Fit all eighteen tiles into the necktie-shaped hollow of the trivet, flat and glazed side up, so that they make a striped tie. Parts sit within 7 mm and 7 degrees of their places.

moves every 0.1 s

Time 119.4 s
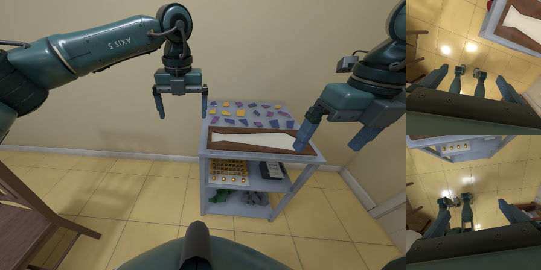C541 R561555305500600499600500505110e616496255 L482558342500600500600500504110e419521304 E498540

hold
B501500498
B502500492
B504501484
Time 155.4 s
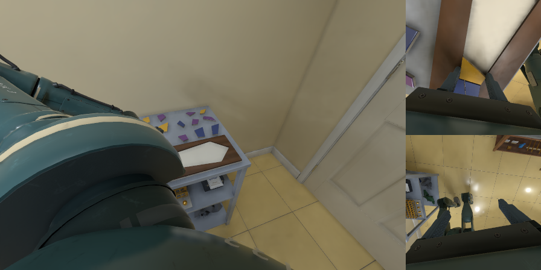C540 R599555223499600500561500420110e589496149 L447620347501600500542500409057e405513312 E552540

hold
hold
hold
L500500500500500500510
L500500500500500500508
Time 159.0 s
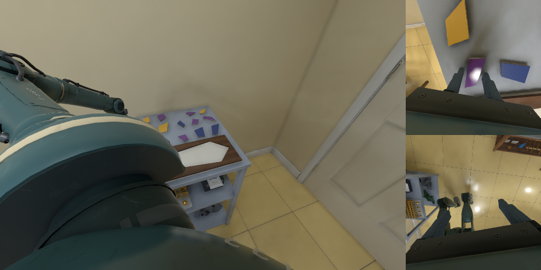C540 R599555223499600500561500420110e589496149 L417623381500600501600500494042e408522322 E552540

hold
hold
hold
hold
hold
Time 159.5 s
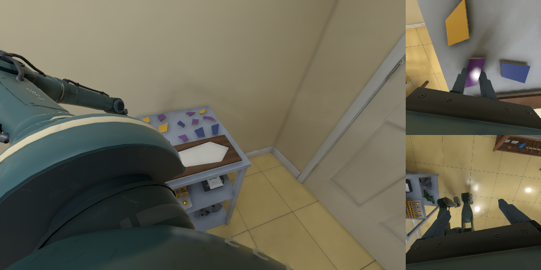C540 R599555223499600500561500420110e589496149 L417623381500600501600500494029e408522322 E552540

L500494500
L501488500
L502482498500504500500
L504479497500511500500
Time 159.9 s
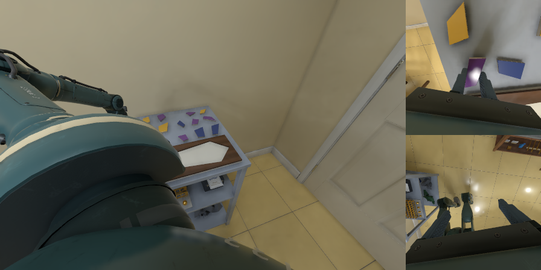C540 R599555223499600500561500420110e589496148 L417618381500600501600500492029e407520320 E552540

L509483493500521500500
L514491490500530500500
L517496488499538500500
L519499486499543500500
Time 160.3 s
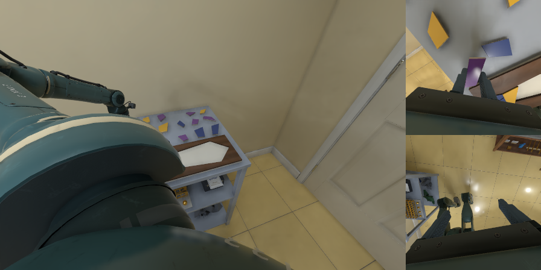C540 R599555223499600500561500420110e589496149 L422614378500600501590500457029e405518316 E552540

L520500485500545499500
L520500485500546499500
L519500485500545500500
L520500485500545500500e497502495
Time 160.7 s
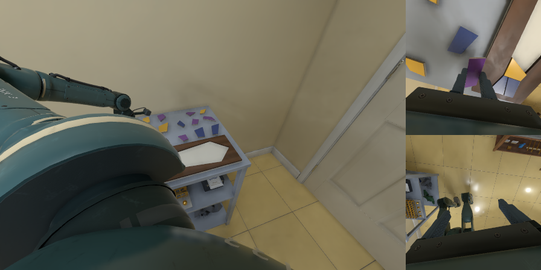C540 R599555223499600500561500420110e589496149 L431614370501600501534500406029e404517313 E552540

L520500485500545500500e497503495
L520500485500545500500e498502497
L520500485499545500500
L520500485499545500500
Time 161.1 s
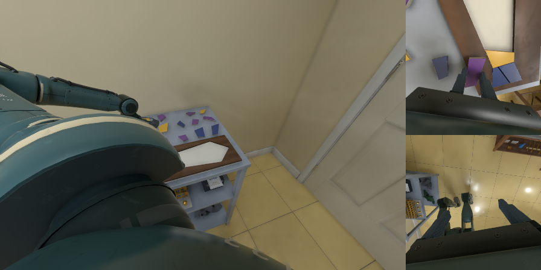C540 R599555223499600500561500420110e589496149 L440614363501600500466501406029e403518311 E552540

L519500486500545500500
L519499486500545499500
L520500485500545499500e500502500
L520501485500545500500e500503502
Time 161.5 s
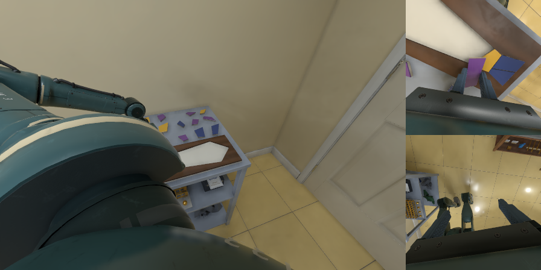C540 R599555223499600500561500420110e589496149 L449614356501600500413501450029e403518311 E552540

L518502486500541500500e502503505
L515504489500534500500e502502506
L510507492500524500500
L506507495500515500500
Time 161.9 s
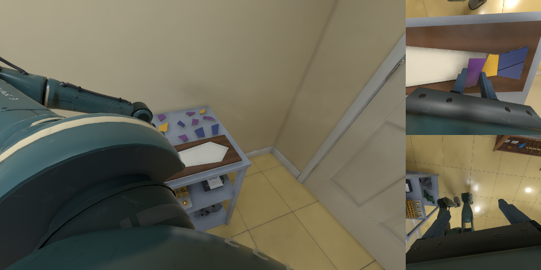C540 R599555223499600500561500420110e589496149 L455615352501600500400501497029e404519314 E552540

L503504498500507500500
hold
L500500500
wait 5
L499500499
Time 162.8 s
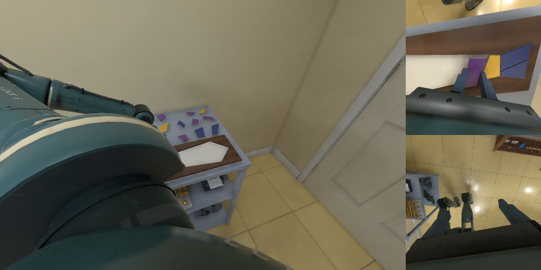C540 R599555223499600500561500420110e589496148 L456616351501600500400501506029e405519315 E552540

L499500498
L499501499
L500503500
L500504500
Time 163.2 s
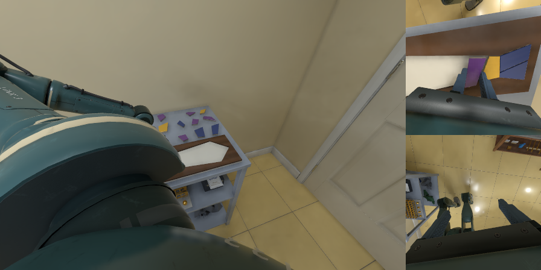C540 R599555223499600500561500420110e589496149 L456617350501600500400501506029e405519315 E552540

L500505500
L500505500
L499503500
L497501499
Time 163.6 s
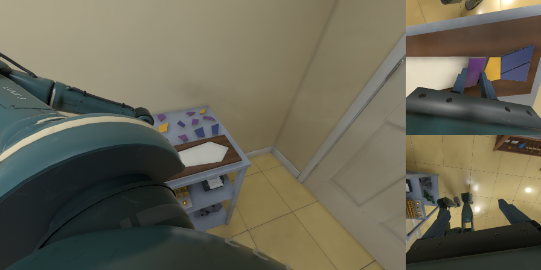C540 R599555223499600500561500420110e589496148 L456619350501600500400501506029e405519316 E552540

L495500498
L496500498
L498500499
L499500500
hold
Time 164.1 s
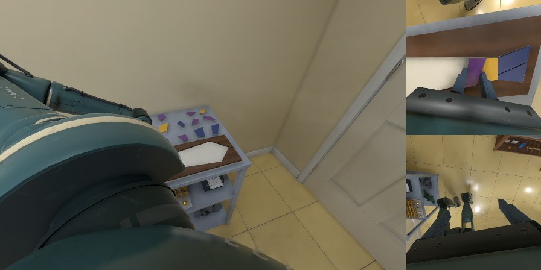C540 R599555223499600500561500420110e589496148 L454619350501600500400501506029e405519315 E552540

hold
L500500500500501500510
L500500500500501500508
hold
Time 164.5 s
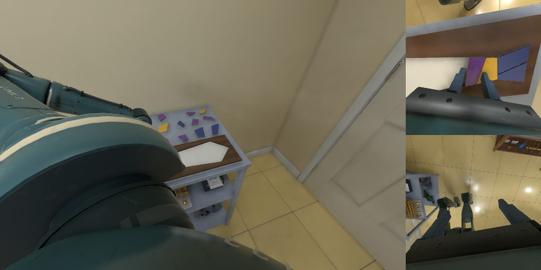C540 R599555223499600500561500420110e589496149 L454619350501600500400501507037e405519315 E552540

hold
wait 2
L500495500
L501490501500499500500
L505487505500495500500
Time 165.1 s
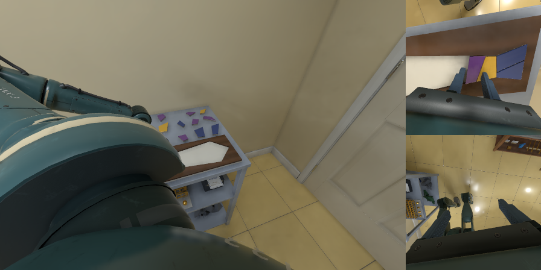C540 R599555223499600500561500420110e589496149 L454616350501600500400501505037e404518314 E552540

L512488511500489500540
L524492522500479500540
L535495532500469500540e512525534
L543498540500461500540
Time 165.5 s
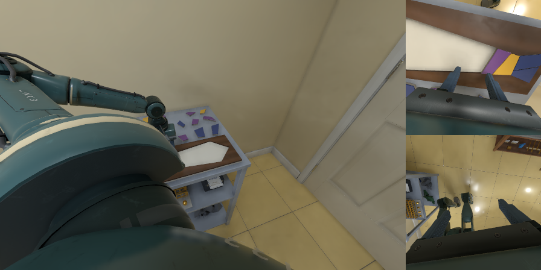C540 R599555223499600500561500420110e589496149 L467613361501600500405501468062e408524322 E552540

L548500544500456500500
L551501546500454500500
L551501547500454500500
L550500546501454500500
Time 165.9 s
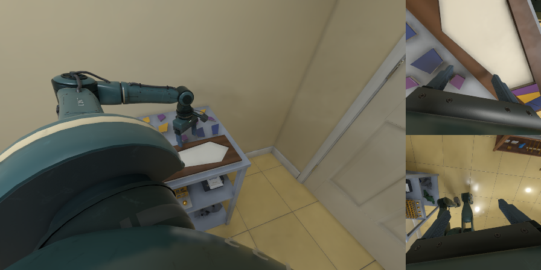C540 R599555223499600500561500420110e589496148 L487613379501600499441500419088e424539342 E552540

L550500546501454500500
L551500547501454500500
L550502546501455500500e562522523
L545505542501459500500e562515517
